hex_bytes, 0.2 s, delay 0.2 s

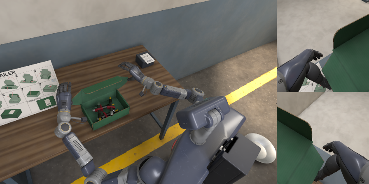R -15 871 911, -75 47 47, -40 -88 25, 96, tips 12 -9 124, 21 102 125, 4 102 125, -13 103 122, -27 100 105. L -311 871 718, -13 47 87, 6 88 -46, 96, tips 12 10 124, 21 -103 125, 4 -102 125, -13 -102 122, -28 -101 104. Base. Camera 1085, 7 75 65, 100 -9 0

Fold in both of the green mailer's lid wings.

8887FB7F288B7C485B0068188077FB8008008008008008008008008008008008008868087F27727CB7B20158137FE804800800800800800800800800800800800800800800800
